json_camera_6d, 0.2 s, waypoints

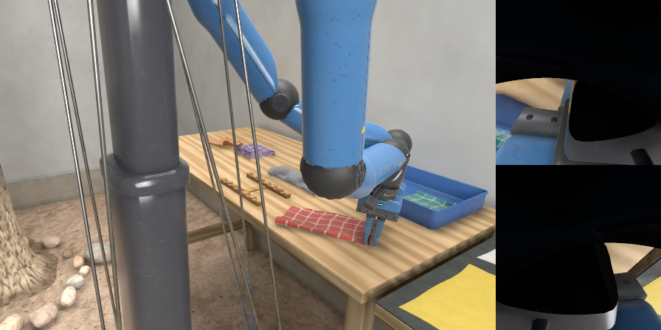R 308 184 910, -8 93 37, 91 22 -36, 12. L 351 155 993, -10 93 35, -90 -23 36, 12. Base. Camera 478, 1 -95 -32
{"right": {"position": [0.308, 0.184, 0.910], "rotation": [0.415, -0.301, 0.859, 0.906, 0.224, -0.359], "gripper": 0.012}, "left": {"position": [0.351, 0.155, 0.993], "rotation": [-0.419, 0.280, -0.864, -0.903, -0.231, 0.364], "gripper": 0.012}, "base": [0.000, 0.000, 0.000]}

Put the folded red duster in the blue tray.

{"right": {"position": [0.306, 0.185, 0.912], "rotation": [0.415, -0.301, 0.859, 0.906, 0.225, -0.359], "gripper": 0.006}, "left": {"position": [0.349, 0.156, 0.995], "rotation": [-0.419, 0.271, -0.866, -0.902, -0.231, 0.364], "gripper": 0.006}, "base": [0.000, 0.000, 0.000]}
